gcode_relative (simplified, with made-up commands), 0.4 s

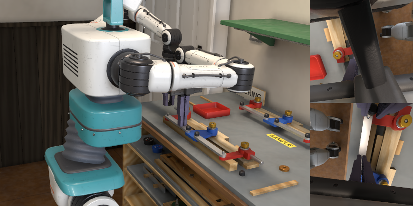R 354 27 74, 0 0 -100, 100 1 0, 4. L 357 145 117, 0 0 -100, -100 -1 0, 17. Base. Camera -373 -1205 623, 42 85 -32, 90 -43 3

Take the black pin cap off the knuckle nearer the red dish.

T1 G91 G1 X15.7 Y-13.4 Z45.9 A0.0 B0.1 C-3.5 S8.8
T2 G91 G1 X18.6 Y54.6 Z-2.2 A0.0 B0.0 C0.0 S0.0
